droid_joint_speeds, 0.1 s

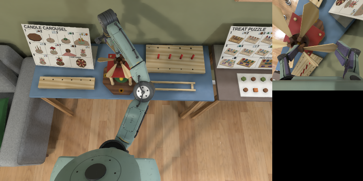R joints 33 119 -83 63 114 -107 95, 804 38 293, 2 2 -100, 86 52 3, 106. Torso joints 572. Base. Camera 215 -109 1236, 33 1 -94, 2 -100 0

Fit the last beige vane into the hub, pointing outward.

[0.07, -0.09, 0.01, 0.17, -0.03, 0.10, 0.07, 0.19, -0.001, 0.000, 0.000, 0.00]
